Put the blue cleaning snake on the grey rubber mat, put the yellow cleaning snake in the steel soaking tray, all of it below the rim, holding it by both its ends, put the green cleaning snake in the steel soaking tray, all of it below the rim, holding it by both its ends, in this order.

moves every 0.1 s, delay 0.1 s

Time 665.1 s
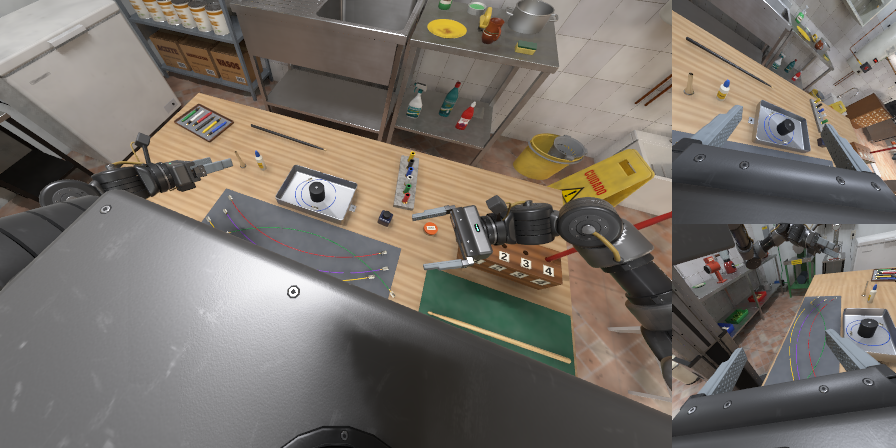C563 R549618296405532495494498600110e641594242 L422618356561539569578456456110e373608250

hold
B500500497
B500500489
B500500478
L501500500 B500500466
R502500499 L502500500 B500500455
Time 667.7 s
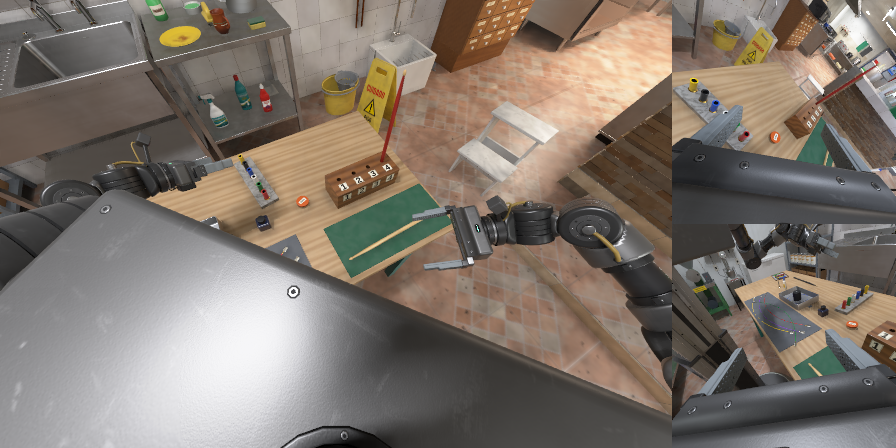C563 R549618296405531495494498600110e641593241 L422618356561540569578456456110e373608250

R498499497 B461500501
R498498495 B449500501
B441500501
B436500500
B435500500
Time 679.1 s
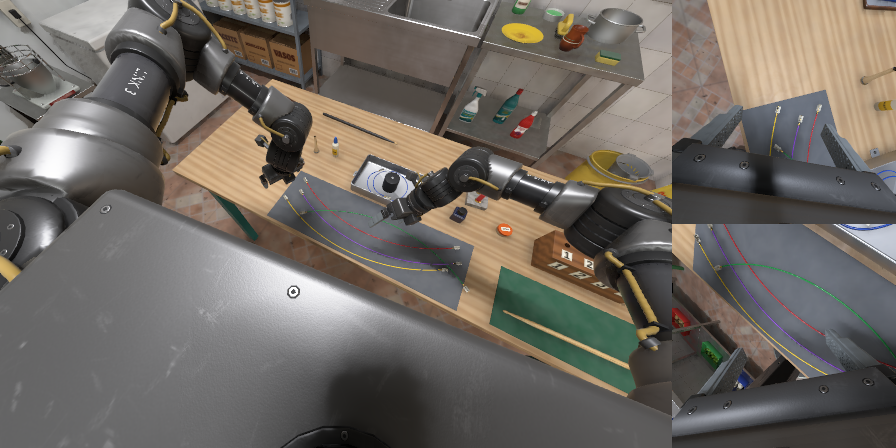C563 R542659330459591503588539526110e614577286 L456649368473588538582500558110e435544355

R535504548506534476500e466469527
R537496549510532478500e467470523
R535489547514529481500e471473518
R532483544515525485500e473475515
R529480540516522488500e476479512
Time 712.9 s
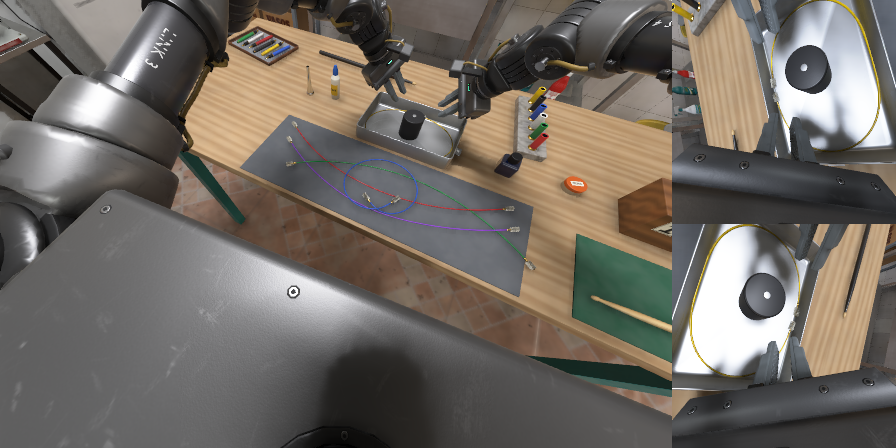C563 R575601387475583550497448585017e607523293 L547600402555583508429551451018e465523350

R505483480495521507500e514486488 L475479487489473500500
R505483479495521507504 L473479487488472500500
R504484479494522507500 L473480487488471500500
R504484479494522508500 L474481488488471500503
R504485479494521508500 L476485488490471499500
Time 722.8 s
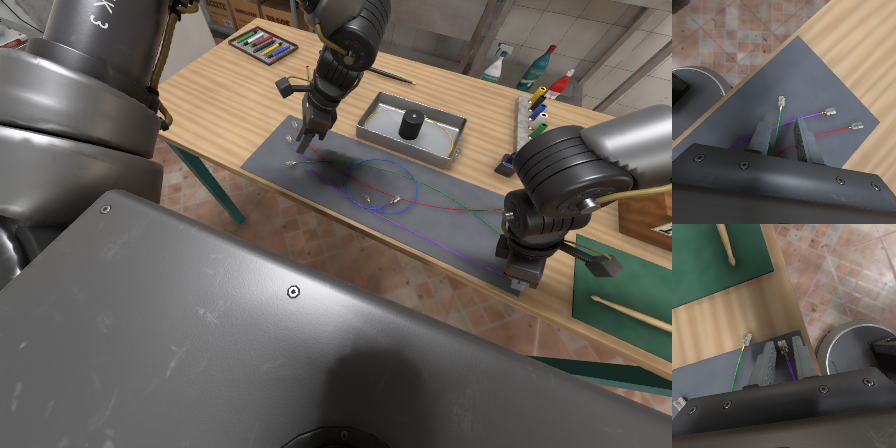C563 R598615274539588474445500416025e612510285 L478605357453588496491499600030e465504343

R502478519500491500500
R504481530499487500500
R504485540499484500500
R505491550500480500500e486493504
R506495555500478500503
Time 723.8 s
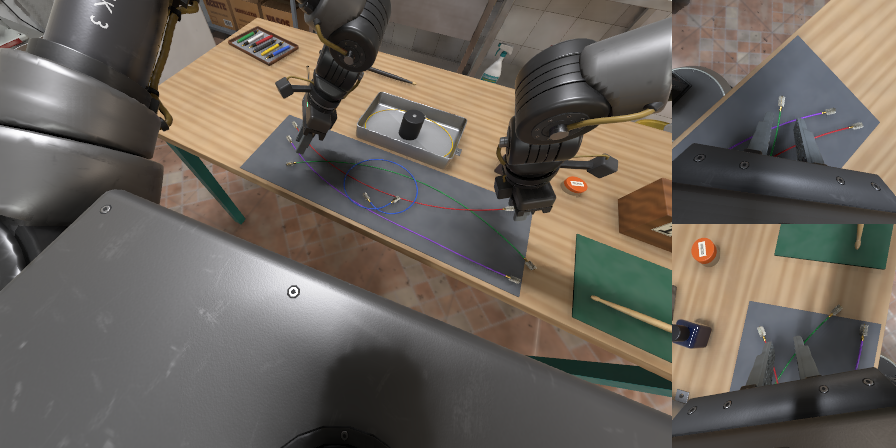C563 R601605311547588497495499400028e604502286 L478605357453588496491499600030e465504343

R501499518501492500503e494499502 L499500499
R500499509
hold
L500499500
hold
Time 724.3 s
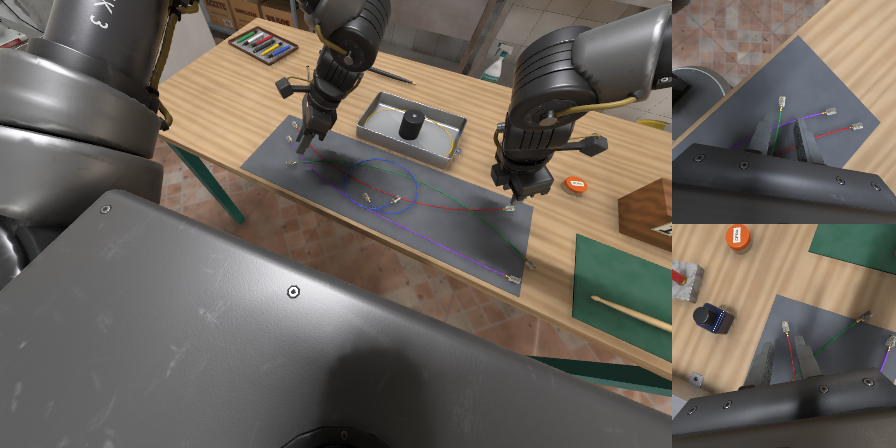C563 R602604319547588503507500400031e602502287 L478605356453588496491499600030e465504343

hold
hold
hold
R500506499500500500496
R499513499500500500490
R499521498
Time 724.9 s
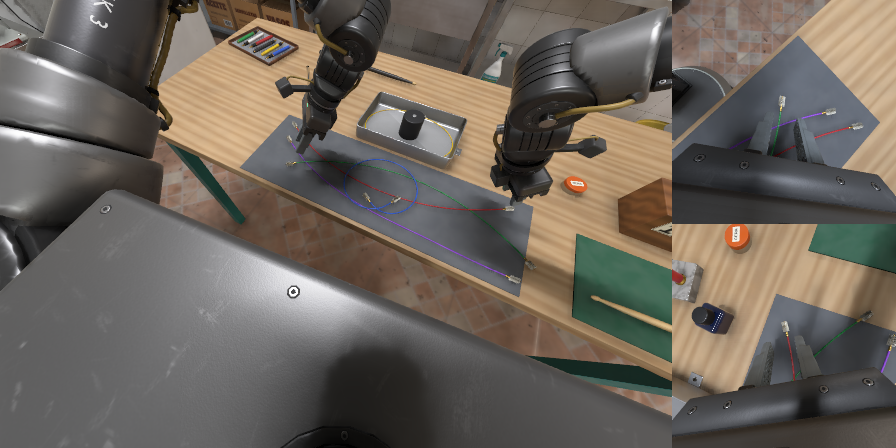C563 R602606319547588503507500400031e602503287 L478604357453588496491499600030e465504343

R499526498500501500490
R499528497
R499525498 L501500500
R499518499
R500511500
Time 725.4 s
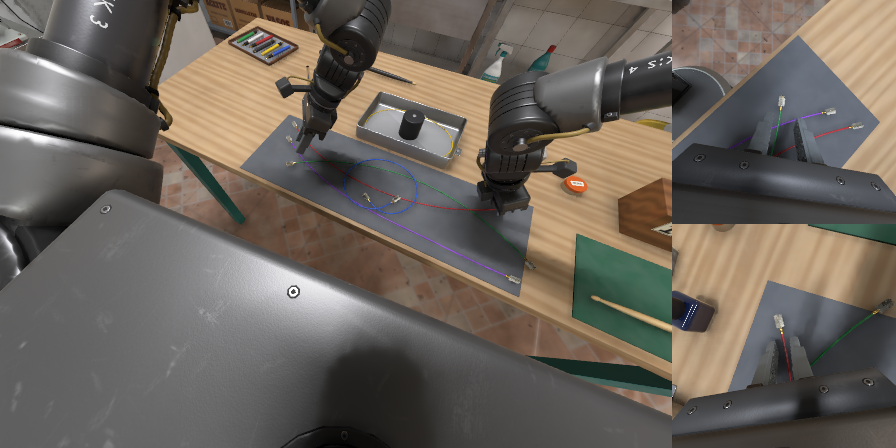C563 R602617318547588502506499400019e602512291 L479605357453588496491499600030e465504343

hold
R500503500500500500482 L499500500
hold
hold
hold
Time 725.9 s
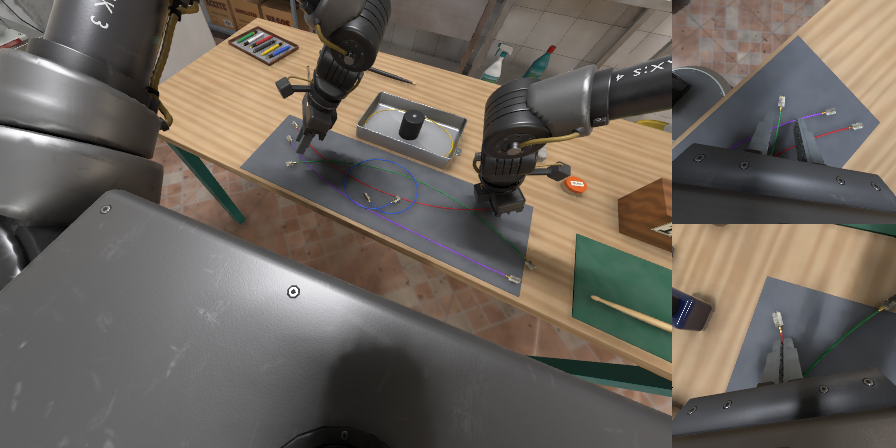C563 R601619318547588503506500400002e602514292 L478605357453588496491499600030e466504343

R501503498
hold
L501500500
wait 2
R501499498
R500494498
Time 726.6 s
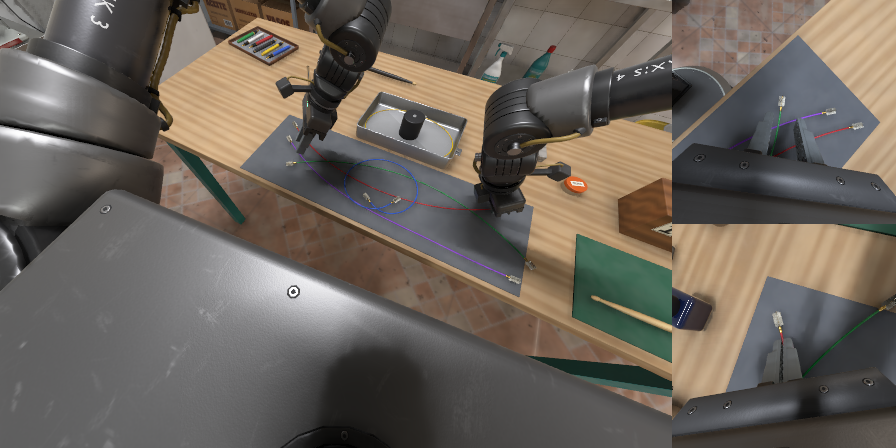C563 R601619318547588503506500400002e602514292 L479605357453588496491499600030e466504343

R499485498500501500500
R497477497500502500500
R494473495500504500500e494477492
R492473492500506500500
R491476487500511499500 L499500500
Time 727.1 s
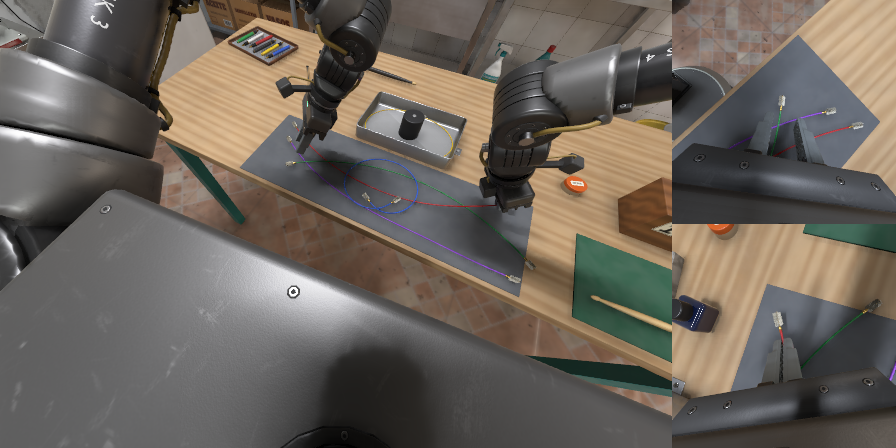C563 R600611317547588502503500400002e602508290 L479605357453588496491499600030e465504343

R489481482500515500500e489481495
R488487477500518500500e486482496
R487491475500520500500e490487497
R487495473499521500500e497496499
R488500473499522500500e502501500
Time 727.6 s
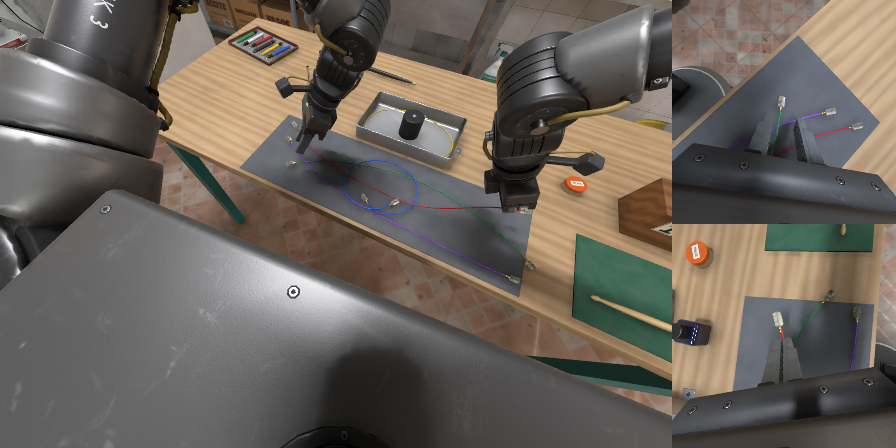C563 R595603308547588491479501402002e597499287 L478605357453588496491499600030e465504343

R490505472499521500500e505505501
R491509472500521500500e508508501
R491512475500519500500
R492515478500517501500
R495519483500512501500
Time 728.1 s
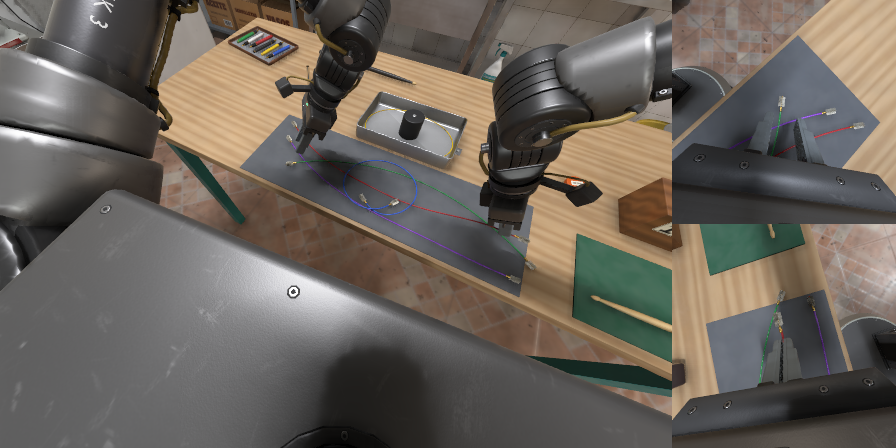C563 R590605295541588475447501415002e599501288 L478604357453588496491499600030e465504343

R498522488500508500500 L501500500
R500523493500504500500
R501522497
R501516498
R501511499500500500500
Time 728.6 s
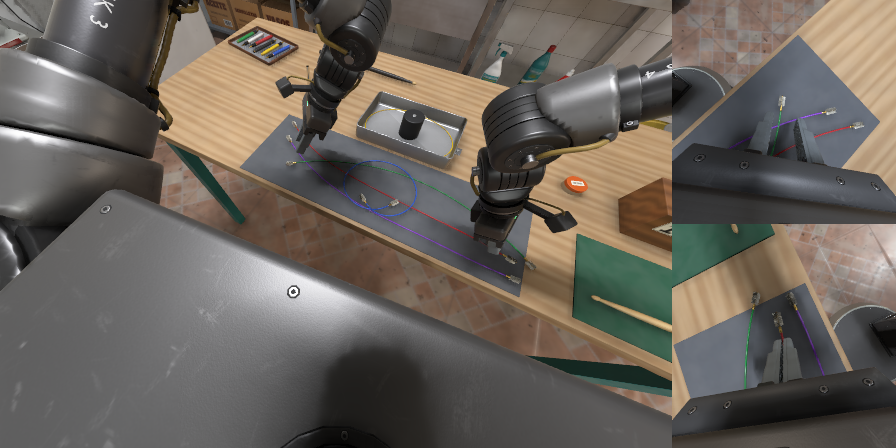C563 R589615290536588470436500423002e602510291 L479604357453588496491499600030e465504343

hold
hold
R500500500
hold
hold
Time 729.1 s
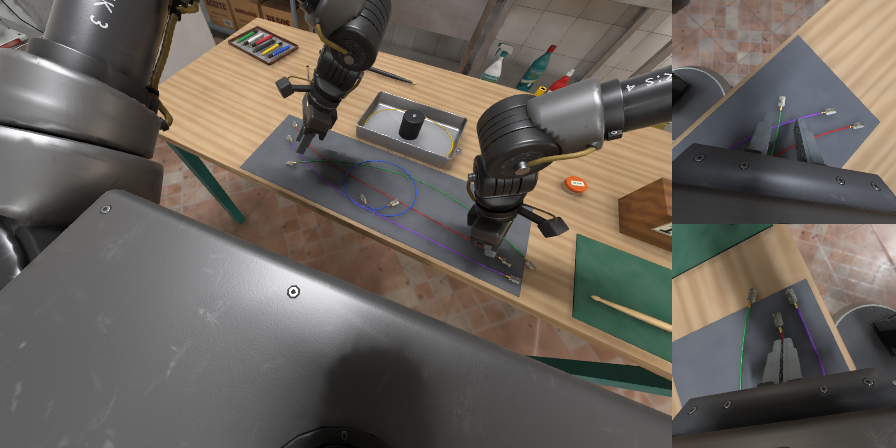C563 R589618290536588470436500423002e602513292 L479604357453588496491499600030e465504343

R500500500500500500514
hold
hold
hold
hold
hold
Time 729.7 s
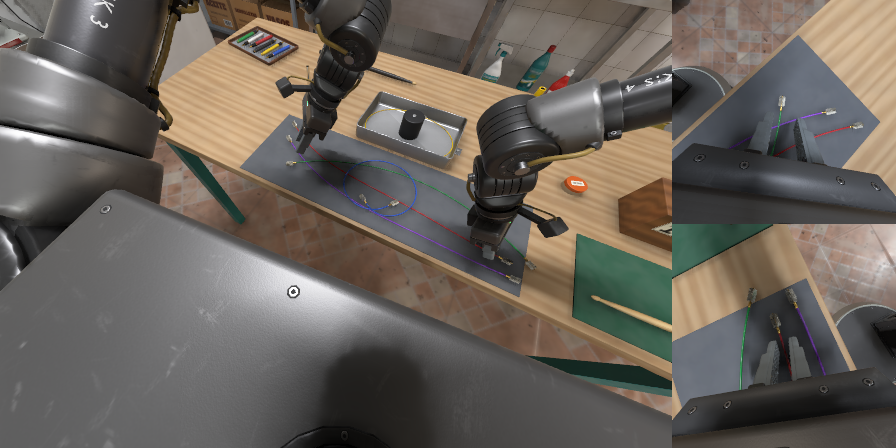C563 R589618290536588470436500423016e602513292 L479604357453588496491499600030e465504343

R500496500
R500492500
R501486500500501500500
R502482500500502500500
R508478500500505500500e506481488
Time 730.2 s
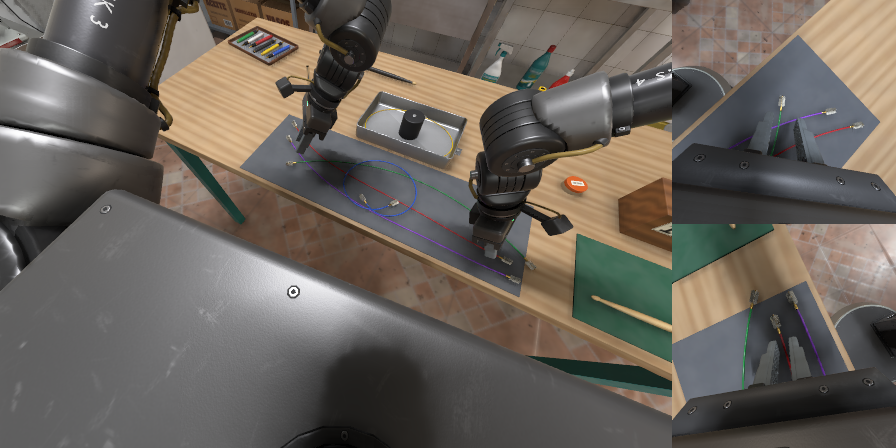C563 R589616290536588470436500423016e603511291 L479604357453588496491499600030e465504343

R515478501500508500506e512480484
R523480502500512500500
R528484502500515500511
R530490502500515500500
R528494502500514500503
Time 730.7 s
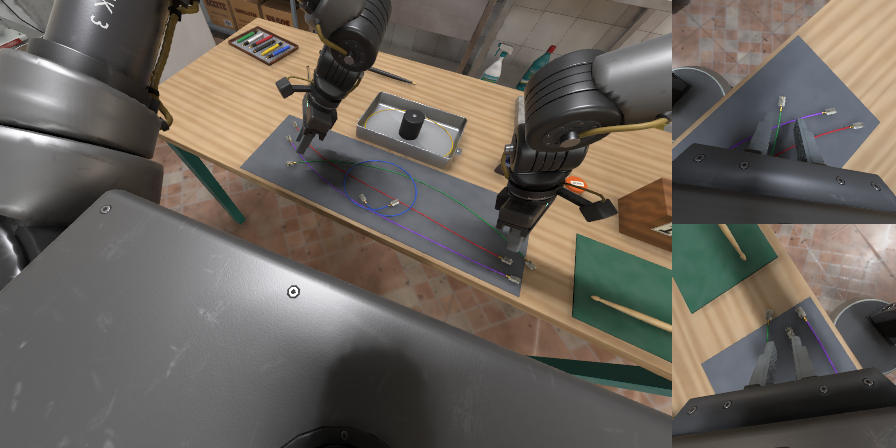C563 R597606290531588465425500434027e609503283 L479605357453588496491499600030e465504343

R522497502500511500500
R515498501500508500500
R508499501500504500500
R503500500 L499500500
hold
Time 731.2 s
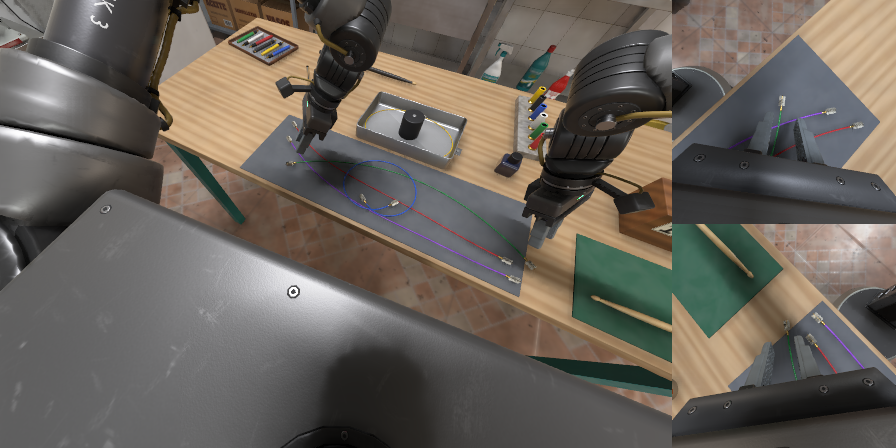C563 R607604291524588460415500447030e616504279 L478605357453588496491499600030e465504343

L500500500
hold
hold
R499505500500501500497 L498505499500499500495
R498512500500501500491 L496511498499498500488
R497521500500502500500 L493520498499498500500
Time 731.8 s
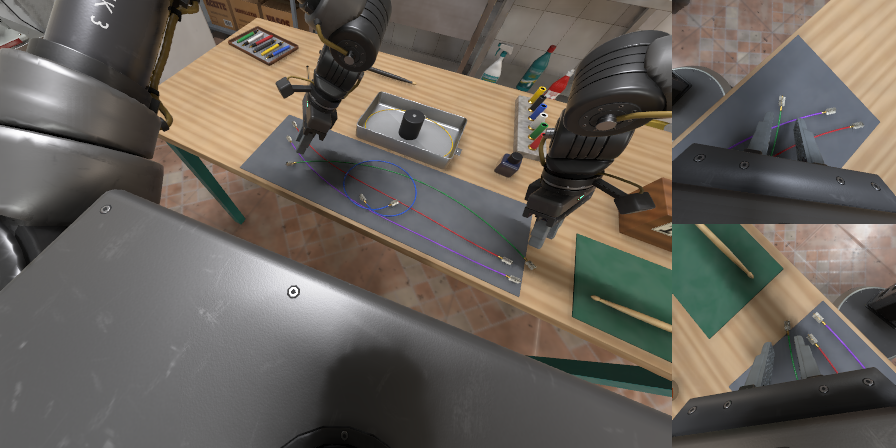C563 R607605291524588460415500448030e617504279 L478605357453588496490499600030e465505343

R497527500500502500497 L493526498499497500496
R497528499500502500500e499520511 L494528498
R498526499 L496525499500498500500
R499518499 L498517499
R500511500 L499511499
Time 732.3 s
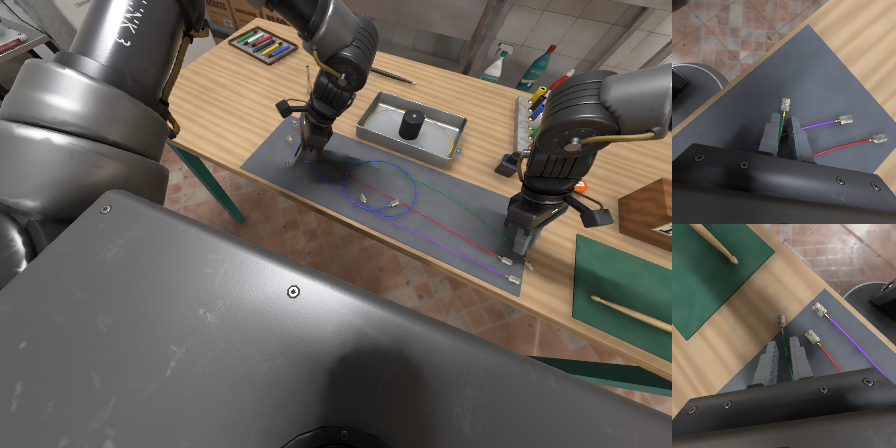C563 R605616291523588459413500450018e617513283 L476616356453588493487501599014e464513347

R500504500
hold
hold
R500502500500500500482 L500502500500500500486
hold
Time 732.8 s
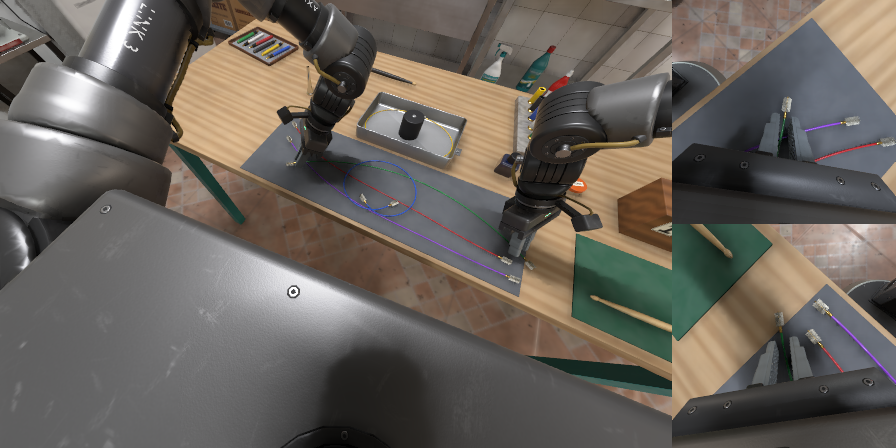C563 R606619291523588459413500450018e617515284 L475619356453588493486500599014e465515348

hold
hold
L501502500
L501502500
hold
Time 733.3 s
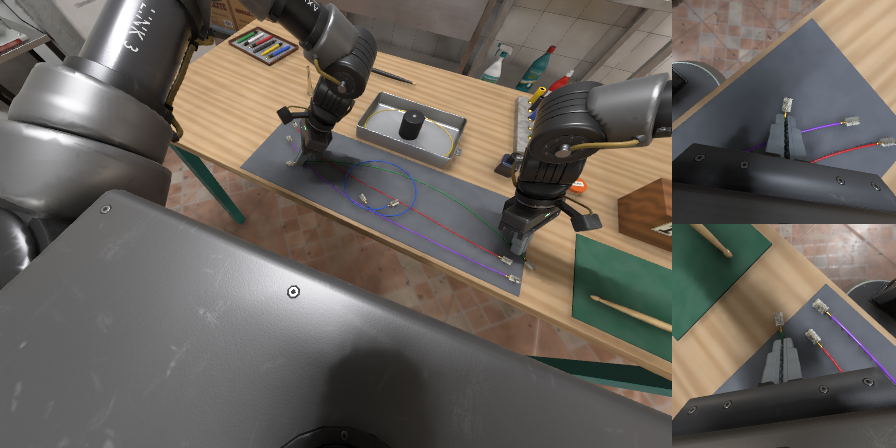C563 R605619291523588459413500450002e617515284 L476619356453588494486500599003e465515348

hold
R501499500 L500499501
R502496501 L500496503
R503492503 L502491506
R503488506 L503488509500501499500
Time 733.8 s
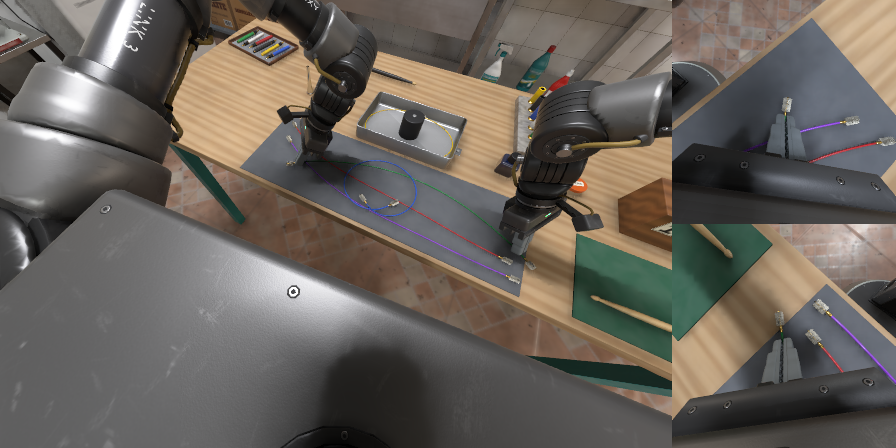C563 R606618291523588459413500450002e617514284 L476618356453588493486500599001e465515348

R504485511 L505485514
R506483516 L505484519500502500500
R509480521500498500500 L506481526500505501500e513488492
R511478525500495500500 L507478532500508500500e515488491
R512476528500491500500 L507475535500511500500e515487490
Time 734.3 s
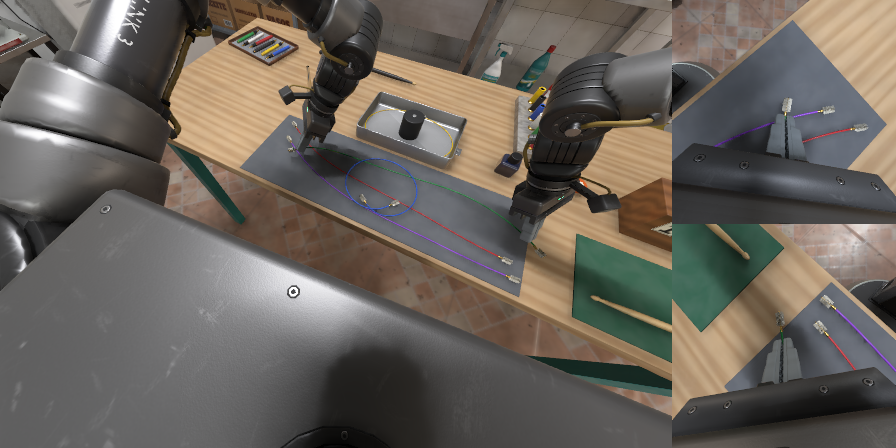C563 R608611297524588459414500450002e615510283 L478611364453588495489500599001e467511346

R512475530500487499500 L506474536500514500500
R512473531500482499500 L504473536501519500500
R511471530500479500500 L504472535501522500500
R509472528500475500500e477479499 L504472532501525500500
R507474525500473500500e479478497 L504474528500527500500
